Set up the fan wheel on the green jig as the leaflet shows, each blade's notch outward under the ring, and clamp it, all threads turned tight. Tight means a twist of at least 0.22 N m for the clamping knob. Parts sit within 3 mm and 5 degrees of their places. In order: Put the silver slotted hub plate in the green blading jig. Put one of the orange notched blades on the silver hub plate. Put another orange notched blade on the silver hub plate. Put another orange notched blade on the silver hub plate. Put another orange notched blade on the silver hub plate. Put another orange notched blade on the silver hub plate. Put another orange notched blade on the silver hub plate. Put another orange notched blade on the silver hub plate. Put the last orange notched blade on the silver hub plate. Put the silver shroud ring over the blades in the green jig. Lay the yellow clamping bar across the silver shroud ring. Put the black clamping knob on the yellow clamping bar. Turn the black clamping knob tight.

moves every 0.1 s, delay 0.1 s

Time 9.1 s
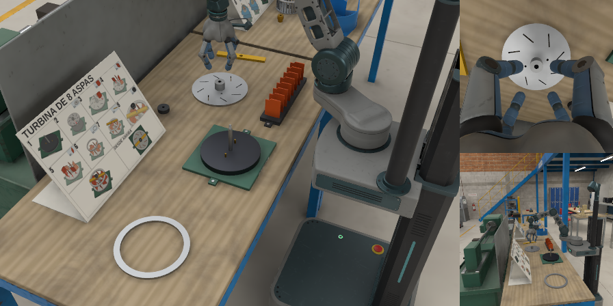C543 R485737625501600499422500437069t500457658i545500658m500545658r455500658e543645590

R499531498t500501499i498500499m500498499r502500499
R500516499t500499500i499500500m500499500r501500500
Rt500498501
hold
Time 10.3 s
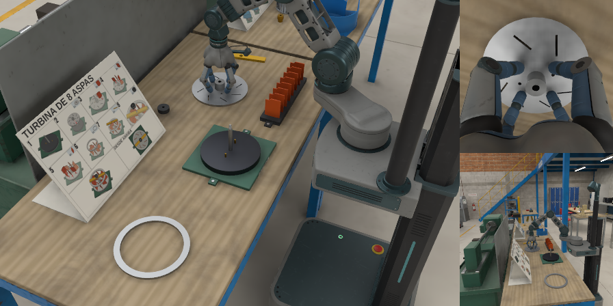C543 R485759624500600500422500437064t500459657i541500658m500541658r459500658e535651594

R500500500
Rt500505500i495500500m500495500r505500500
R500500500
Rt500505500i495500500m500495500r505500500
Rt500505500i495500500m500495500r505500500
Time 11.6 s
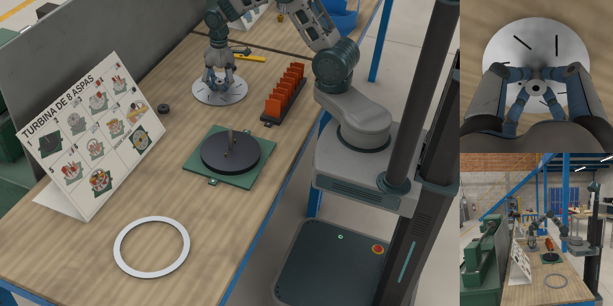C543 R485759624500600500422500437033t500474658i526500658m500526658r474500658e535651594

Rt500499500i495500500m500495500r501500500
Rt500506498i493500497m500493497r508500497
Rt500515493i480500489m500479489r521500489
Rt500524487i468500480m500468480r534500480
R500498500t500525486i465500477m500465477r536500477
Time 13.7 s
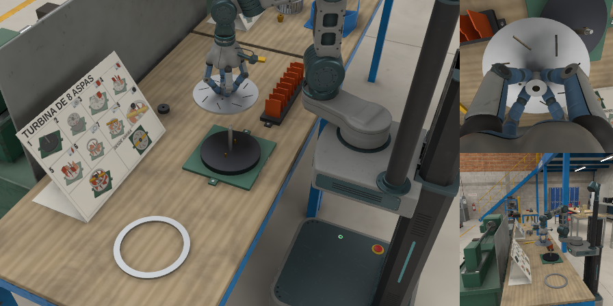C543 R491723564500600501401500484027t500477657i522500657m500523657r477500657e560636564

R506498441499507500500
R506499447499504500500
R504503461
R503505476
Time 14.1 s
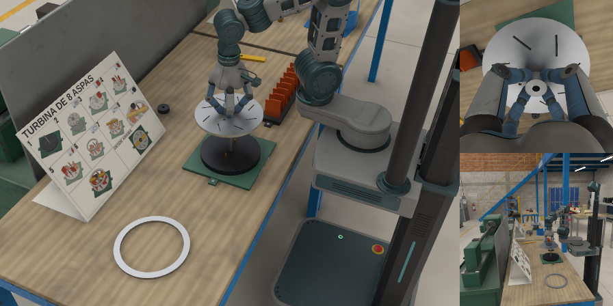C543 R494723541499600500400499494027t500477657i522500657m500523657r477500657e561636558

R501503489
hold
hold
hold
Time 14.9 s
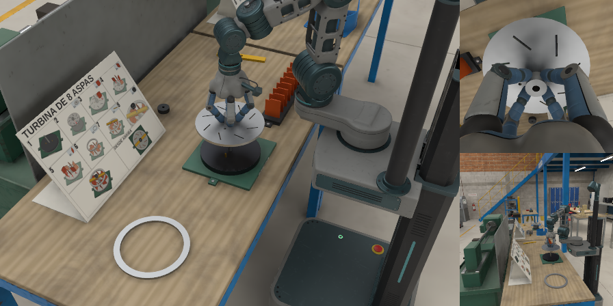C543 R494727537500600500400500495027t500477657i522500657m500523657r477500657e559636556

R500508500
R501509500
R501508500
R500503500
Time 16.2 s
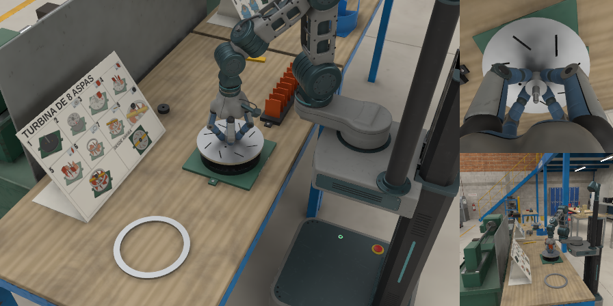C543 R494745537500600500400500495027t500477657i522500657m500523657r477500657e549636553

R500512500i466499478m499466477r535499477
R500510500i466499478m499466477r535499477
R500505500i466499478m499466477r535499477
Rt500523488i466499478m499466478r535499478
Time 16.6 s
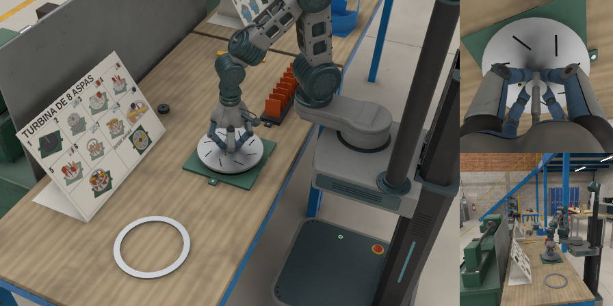C543 R494751537500600500400500495027t500477657i522500657m500522657r477500657e545637552

Ri466498478m499466478r535498478
Ri466498478m499466478r535498478
R500504500t500518492i474499485m499473485r527499485
Rt500506498i491500496m500490496r510500496
Rt500499500i501500500m500501500r499500500
Rt500497500i503500500m500503500r497500500
Rt500495500i505500500m500505500r495500500
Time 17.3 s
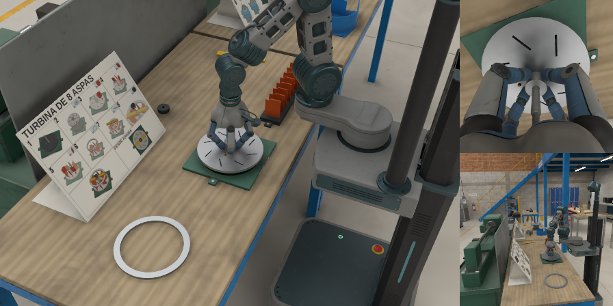C543 R494752537499600500400499495030t500475657i524500657m500524657r475500657e544637552

Rt500491500i509500500m500509500r491500500
Rt500490500i510500500m500510500r490500500
Rt500490501i510500501m500510501r490500501
R502501501t500492501i508500500m500508500
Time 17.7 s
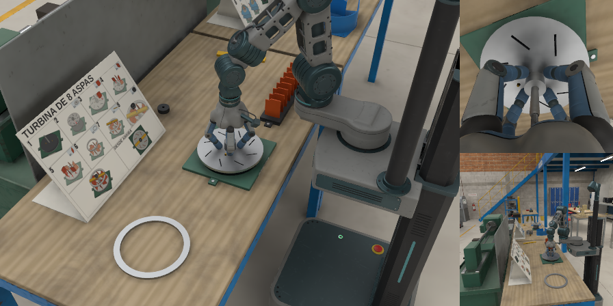C543 R494752536499600500400499495045t500468656i531500657m500531657r469500656e544637551

R502492501i505500501m500504500
R501479501t500505499i490500497m500490497r509500498
R501461500t500517495i475500491m500475491r524500491
R502450501t500524490i464500483m500464483r535500483
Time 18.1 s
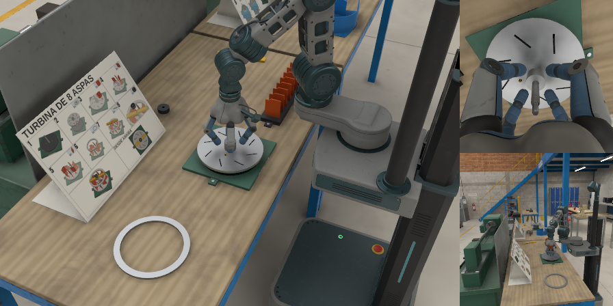C543 R494746537499600500400499495047t500466656i532500656m500532656r468500656e548636553

R507449508t500499501i501500501m500501501r500500501
R514456517501498499500t500489505i517500507m500517507r483500507
R525474531501495499500i523500510m500523510r477500510e536502521
R533492542500492499500i513500505m500513505r487500505e539504523
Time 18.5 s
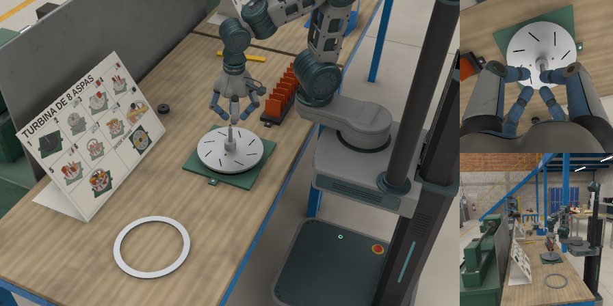C543 R498726541499600500400499493036t500470656i525500655m500525654r475500655e562636558

R538501548500490499500i505500502m500505502e542505520
R539502548500489499500e542506516
R538502547501489499500
R538503547501490499500e537504514
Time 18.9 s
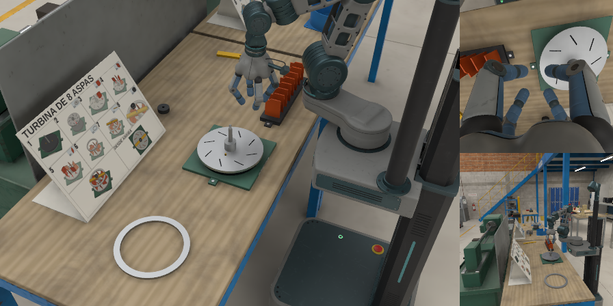C543 R514726561499600500402499479047t500467657i533500658m500533658r467500658e580638566

R536508545500491499500e531500515
R533513541500493499500e523496513
R522518528501496499500e511495510
R511520514501498500500e500495507
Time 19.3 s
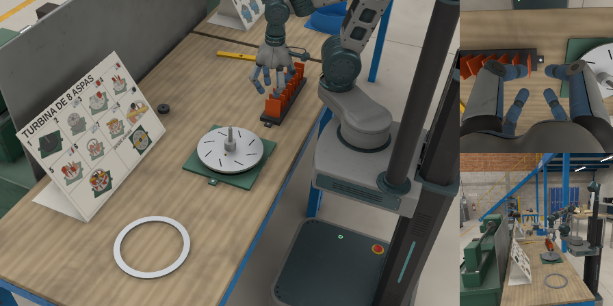C543 R528730579500600499406500467047t500467657i533500658m500533658r467500658e594638572

R504514505
hold
hold
hold
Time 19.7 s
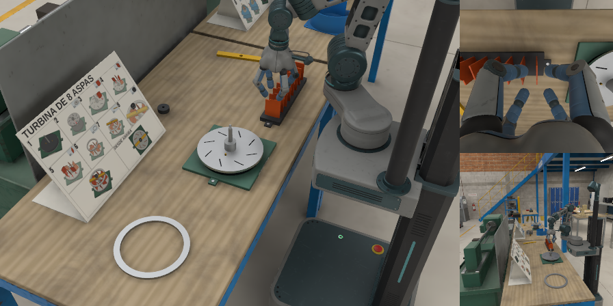C543 R530735581500600500406500466047t500467657i533500658m500533658r467500658e594637574

Rt500505500i493500500m500494500r507500500
Rt500511500i487500500m500488500r513500500
Rt500512500m500488500
Rt500503499i494500498m500494498r506500498
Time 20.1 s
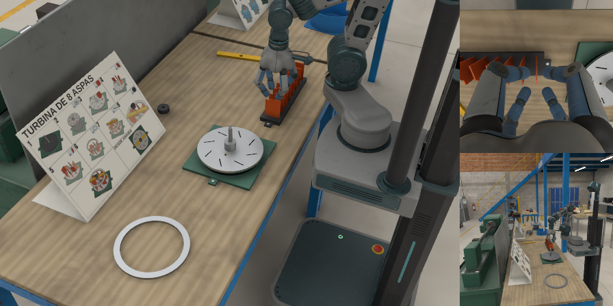C543 R530735581500600500406500466033t500474657i526500658m500526658r475500658e594637574

Rt500511495i483500492m500482492r518500492
Rt500504498i494500497m500494497r507500497
Rt500511496i485500493m500485493r515500493
Rt500513493i480500488m500480488r520500488
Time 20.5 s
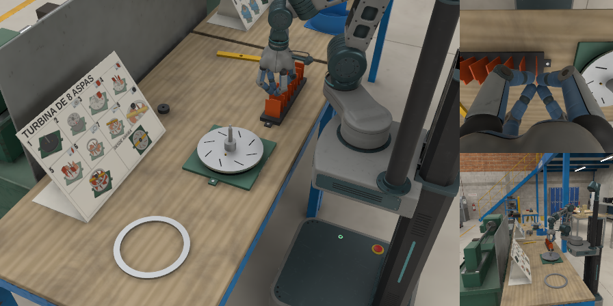C543 R530735581500600500406500466011t500483654i513500653m500514653r487500654e594637574

Rt500514492i479500487m500479487r521500486
Rt500493504i507500504m500506504r493500504
R500502500
R501512499t500492504i509500504m500508504r491500504
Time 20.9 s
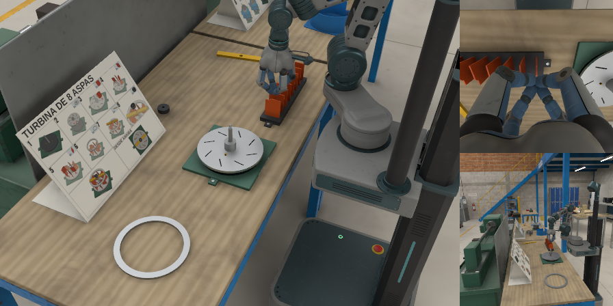C543 R530735581500600500406500466008t500485654i511500653m500513654r489500653e594637574

R502521498t500496502i508500503m500507503r492500503e487497506
R501524499e484496507
R501520500t500500501i503500502m500502501e485498505
R500511500r499500501
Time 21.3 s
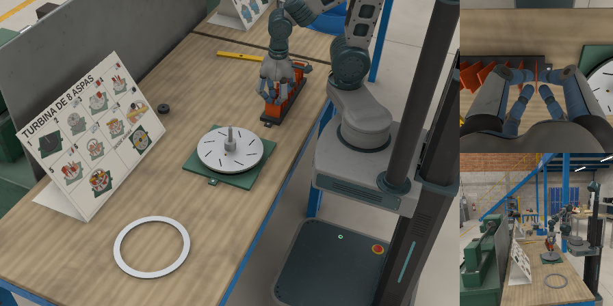C543 R531743581500600500406500466022t500479657i520500657m500520657r481500657e590636575

hold
R500500500
hold
Rt500505500i495500500m500495500r505500500
hold
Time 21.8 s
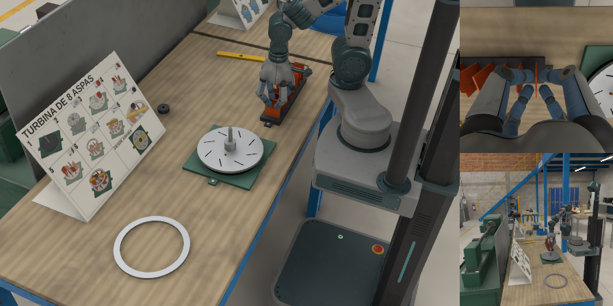C543 R530745581500600500406500466021t500480658i520500658m500520657r480500658e587636576

Rt500506500i494500500m500495500r506500500
Rt500506500i494500500m500495500r506500500
Rt500506500i494500500m500495500r506500500
Rt500501500i499500500m500497500r503500500
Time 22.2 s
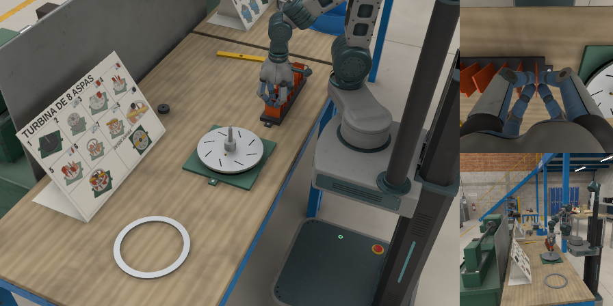C543 R530745581500600500406500466010t500486658i515500658m500515658r486500658e587636576

Rt500506496i491500495m500492495r509500495
Rt500511493i482500489m500483490r517500489
R500498500t500516491i476500485m500478486r523500485
R500488500t500514492i478500486r521500486
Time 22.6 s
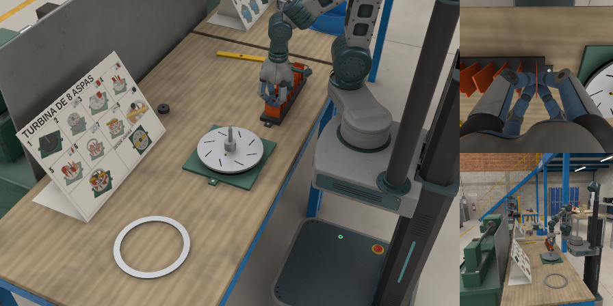C543 R530745581500600500406500466005t500489657i512500657m500513657r488500657e587636576

R498476498500501500500
R491464490500511500500e512500504
R481459480500522500500r520500487
R471468469499534499500
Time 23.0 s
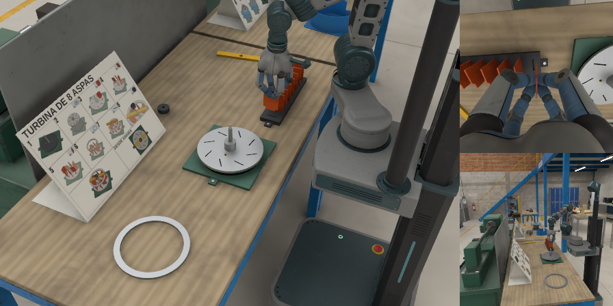C543 R528733578499600501403500476004t500489657i512500657m500512657r489500657e593636576

R460481460499542499500
R455492455499544500500
R457499455500541500500
R465512462500531500500
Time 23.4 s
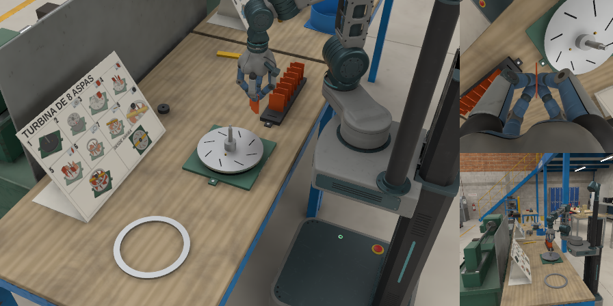C543 R512726562500600500406500534004t500489657i512500657m500512657r489500657e581635575

R472525471499520501500
R485527484499510501500
R495521495
R500512499
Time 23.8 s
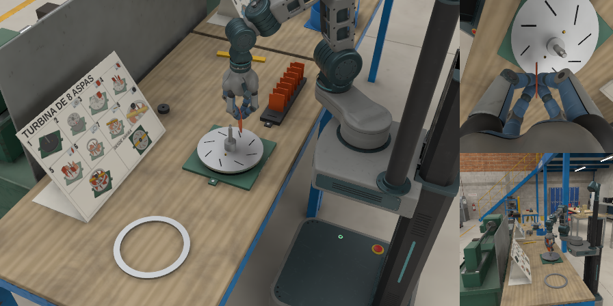C543 R502735551501600500418501557004t500489657i512500657m500512657r489500657e564636570

hold
hold
hold
R500501500500499500500
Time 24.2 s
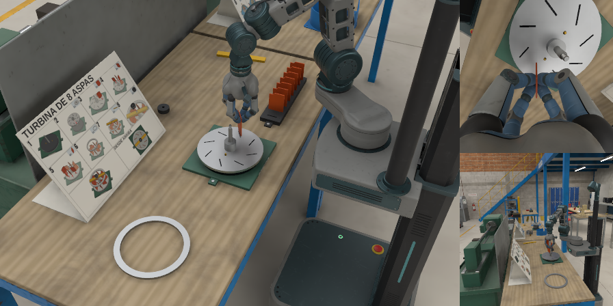C543 R502737551500600500418500557004t500489657i512500657m500512657r489500657e562636569

R500501499500498500500
R500501499
R500501499
R500503500
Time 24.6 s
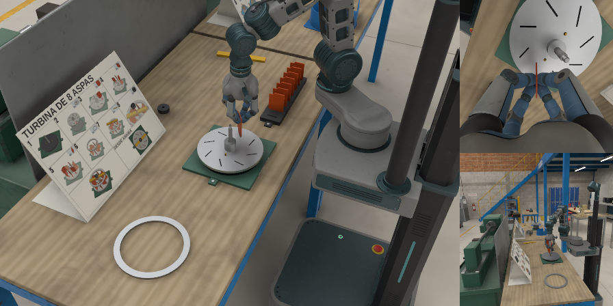C543 R502737551500600500417500556004t500489657i512500657m500512657r489500657e562636569

R500504500
R500504500
R500504500
R500504500
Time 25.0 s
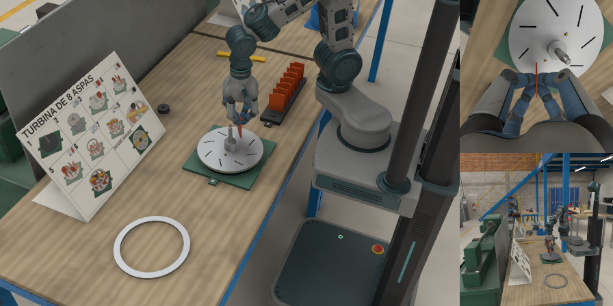C543 R502739551500600500417500556004t500489657i512500657m500512657r489500657e561637569

R500504500
hold
hold
hold
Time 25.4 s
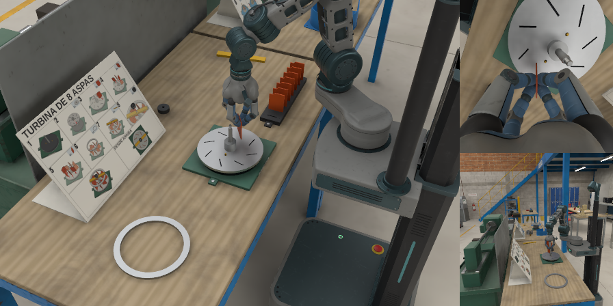C543 R502740551500600500417500556004t500489657i512500657m500512656r489500657e561637569

Rt500507496i489500494m500490494r510500494
Rt500499500i501500500m500501500r500500501
Rt500498500i502500500m500502500r498500500
Rt500496500i504500500m500504500r496500500
Rt500493500i506500500m500507500r493500499
R500501500t500492500i507500500m500508500r493500500
Rt500495500i505500500m500505500
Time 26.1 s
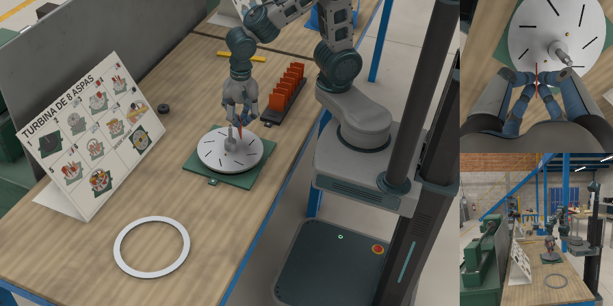C543 R502740551500600500417500556013t500484657i516500657m500516657r485500657e560637569

Ri502500500m500501500
R500493500
R500480500t500501500
R505469506500495500500
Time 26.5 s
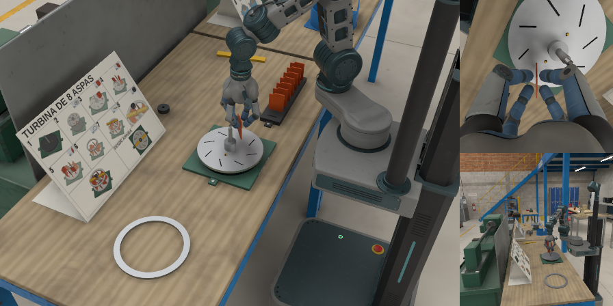C543 R502739551500600500417500556022t500479657i521500657m500521657r480500657e561637569

R515466518500485500500r501500500
R526475531500476500500m500500501
R535491541500470500500
R540502547501466499500
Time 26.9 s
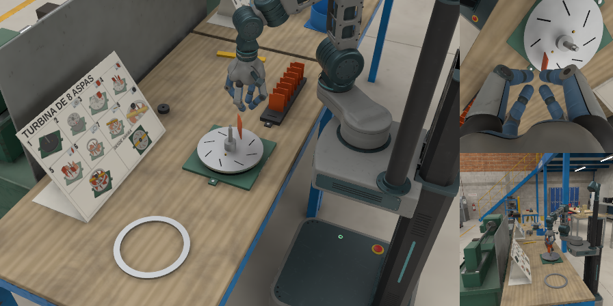C543 R508727558499600500408500538021t500480657i520500657m500520657r480500657e574635573

R541506548501464499500
R540510547501466499500
R539517546501469500500
R531524537501476500500
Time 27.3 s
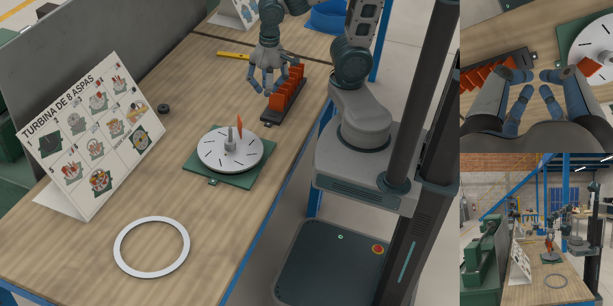C543 R525729578500600500401500489021t500480657i520500657m500520658r480500657e591636576

R519531522501486499500
R508531510501494499500
R502525504e487501507
R501515501
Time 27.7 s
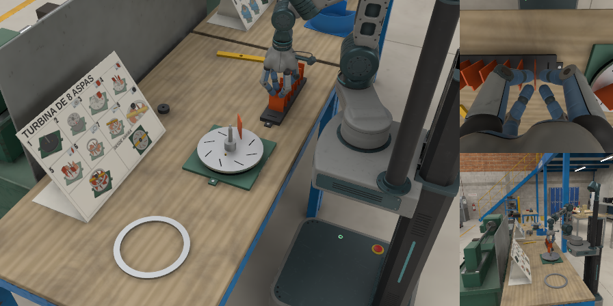C543 R534741588500600500406500465021t500480657i520500657m500520658r480500657e593635577

R502507499
hold
hold
hold
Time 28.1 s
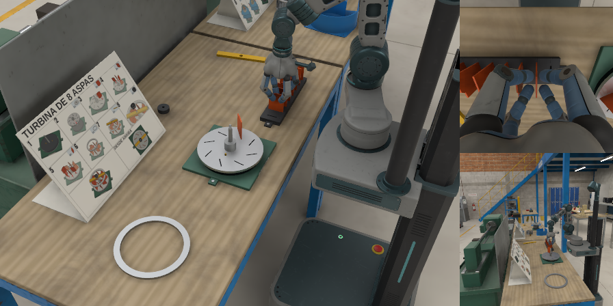C543 R534745589500600500406500465021t500480657i520500657m500520658r480500657e590636578

hold
Rt500504500i496500500m500495499r505500500
Rm500495499
Rt500504500i496500500m500495500
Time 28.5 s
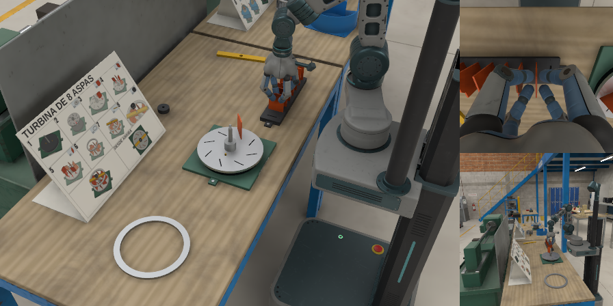C543 R534745589500600500406500465020t500481657i520500657m500520658r481500657e590636578

Rt500504500i495500500m500496500r505500500
Rt500504500m500496500r505500500
Rt500504500i495500500m500495500r505500500
Rt500500499i499500499m500499499r502500499
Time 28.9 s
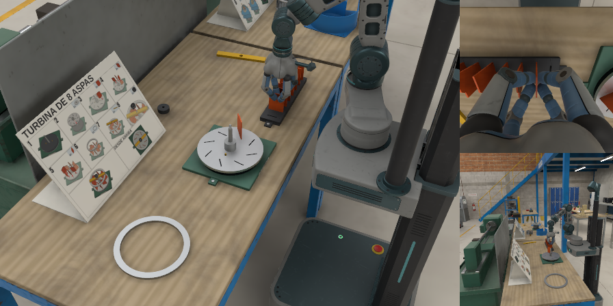C543 R534745589500600500406500465010t500486657i515500658m500515657r486500658e590636578

Rt500505497i490500495m500491495r510500494
Rt500510494i483500490m500483490r518500489
Rt500514493i478500487m500478487r522500486
R500498500i480500488
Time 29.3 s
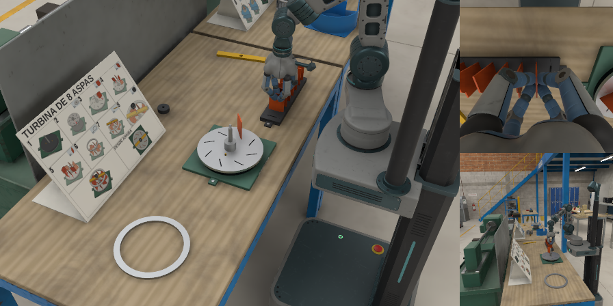C543 R534745589500600500406500465006t500488656i513500657m500513657r488500657e590636578

R499487500t500512493
R498473499
R494458495500501500500
R486450488499502500500
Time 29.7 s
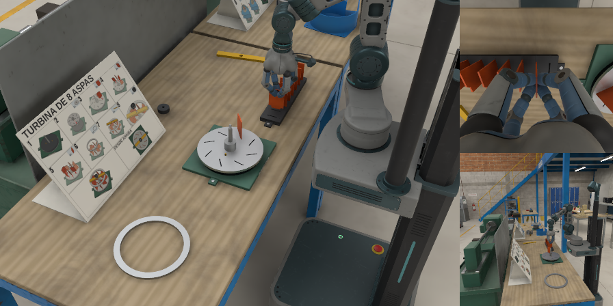C543 R534739588500600500406500466005t500489656i512500656m500512657r489500657e594636577

R473453478499503499500
R462463470500504499500
R454477463500505499500
R451488459500506500500
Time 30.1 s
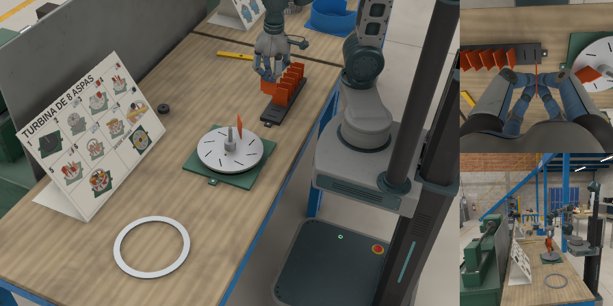C543 R524720580500600500405500469005t500489656i512500656m500512657r489500657e593636577

R450495458500506500500
R449500459499505500500
R451507460499505500500
R455515463500504501500
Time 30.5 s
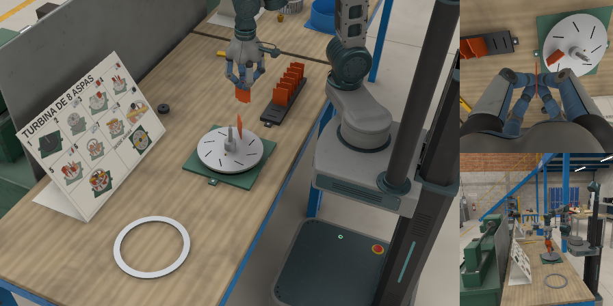C543 R503717563501600500403501477004t500489656i512500656m500512657r489500657e572636574

R470532475500502501500
R487545489500501501500
R497541499
R500527501
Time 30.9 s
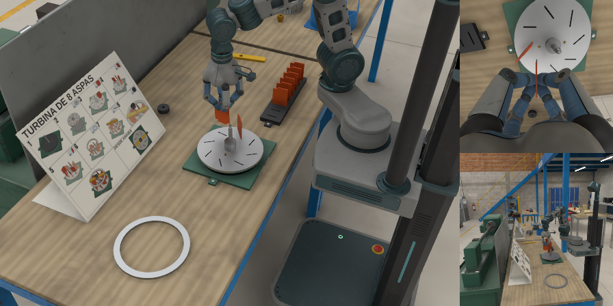C543 R489729552501600500402501481004t500489656i512500656m500512657r489500657e554639568

R501514501
hold
hold
hold
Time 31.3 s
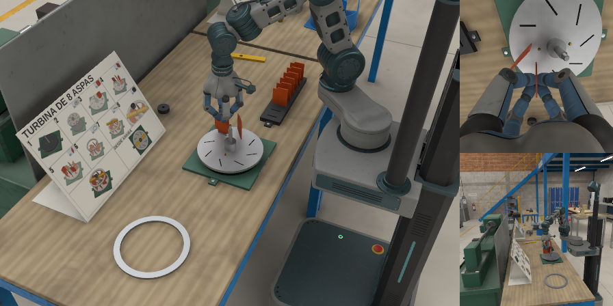C543 R489737552500600500402500482004t500489656i512500656m500512657r489500657e552640568

R500500499
R500501499
hold
R500502500
R500503500
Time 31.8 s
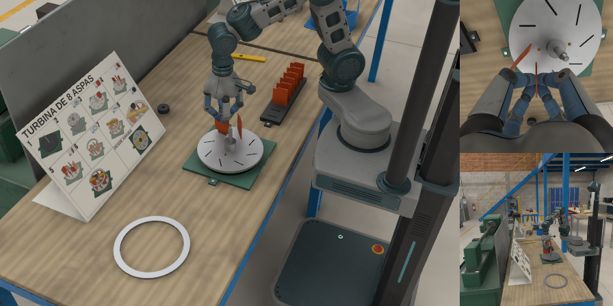C543 R489737552500600500402500482004t500489656i512500656m500512657r489500657e552640568

R500503500
R500503500
R500504500
R500504500
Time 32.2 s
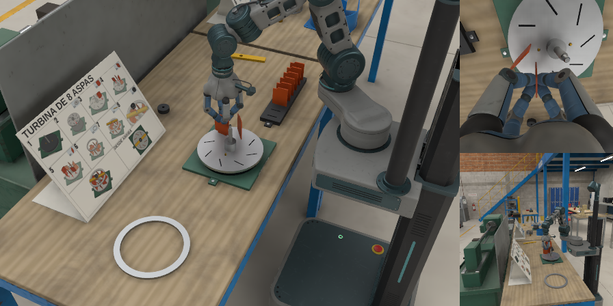C543 R489738552500600500402500482004t500489656i512500656m500512657r489500657e552640568

R500503500e500504501
R500502500
hold
hold
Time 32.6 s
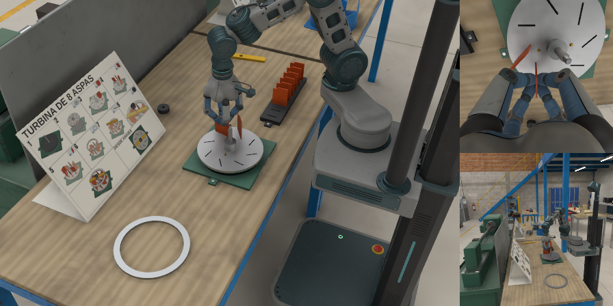C543 R489740552500600500402500482004t500489656i512500656m500512656r489500657e551642568

Rt500508496i485500492m499484491r516500491
Rt500503498i495500497m500495497r505500497
Rt500499500i501500500m500501500r499500500
Rt500497500i503500500m500503500r497500500
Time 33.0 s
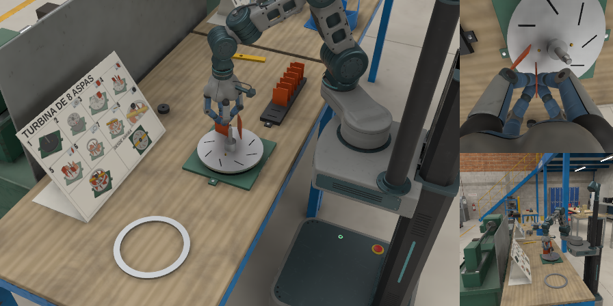C543 R489740552500600500402500482006t500488656i513500657m500513657r488500657e551641568

Rt500495500i505500500m500505500r495500500
Rt500496500
hold
Ri502500500m500502500r497500500
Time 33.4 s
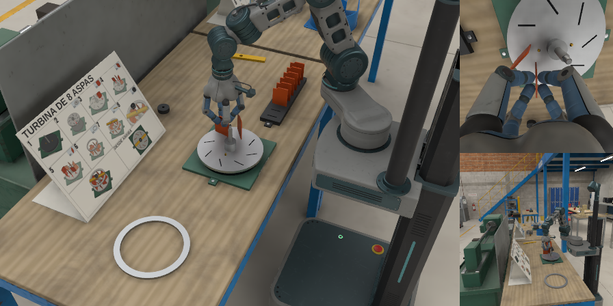C543 R489740552500600500402500482016t500483656i517500657m500517657r483500657e551642568

R500498500t500498500i502500500m500502500
R500486500t500498501r498500500
R502474502t500498501
R513467512500499500500i501500501m500501501r499500501
R525469524500498500500
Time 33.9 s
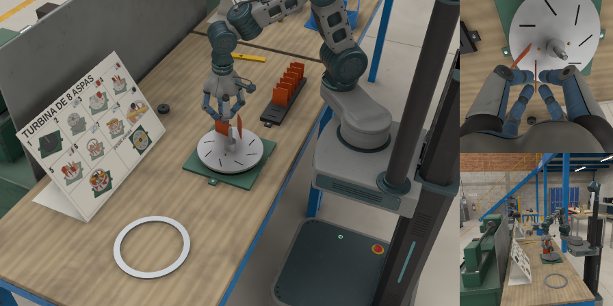C543 R489734552500600500402500481020t500481657i519500657m500519657r481500657e554640568

R537482534500497500500
R544497540500495499500
R547504543500494499500
R548505544500495499500
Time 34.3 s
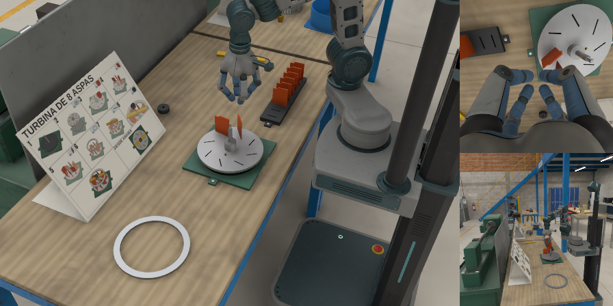C543 R504726565499600500403499477021t500480657i520500658m500520658r480500658e571637574

R547505543500495500500
R547506543500495499500
R546510542501496499500
R542517539501496499500
